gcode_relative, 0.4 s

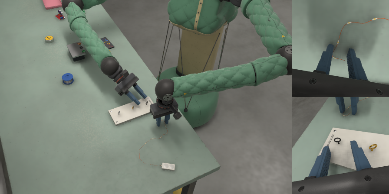R 789 46 834, 9 86 -50, 99 -11 0, 40. L 842 189 814, 0 0 -100, 79 -61 0, 28. Camera 1602 509 1876, -59 -32 -74, -50 87 3

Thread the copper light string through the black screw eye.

T2 G91 G1 X-2.0 Y-5.1 Z11.5 A0.0 B0.1 C14.3 S28.0
